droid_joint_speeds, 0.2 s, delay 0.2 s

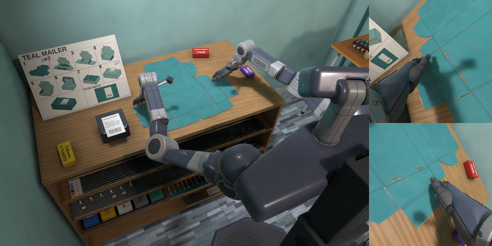R joints 9 81 -64 27 66 -74 -11, 691 -150 853, -28 -13 -95, 86 40 -31, 29, tips 56 104 74, 26 141 100, 4 154 100, -17 145 97, -40 122 85. L joints 26 73 -53 43 48 -81 12, 667 279 852, -31 -3 -95, -95 -6 31, 29, tips 55 -104 74, 27 -141 100, 4 -155 100, -18 -145 97, -40 -123 85. Torso joints 499. Base. Camera -250 533 1839, 60 -28 -75, -41 -91 1

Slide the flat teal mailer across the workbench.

[0.33, -0.18, -0.05, 0.72, -0.10, -0.14, 0.33, 0.70, 0.000, 0.000, 0.000, 0.000, 0.000, 0.000, 0.000, 0.000, 0.000, 0.000, 0.000, 0.000, 0.000, 0.000, 0.000, 0.21, -0.18, -0.06, 0.54, -0.09, -0.22, 0.20, 0.70, 0.000, 0.000, 0.000, 0.000, 0.000, 0.000, 0.000, 0.001, 0.006, 0.000, 0.000, 0.000, 0.000, 0.000, 0.000, 0.000, 0.000, 0.000, 0.00]
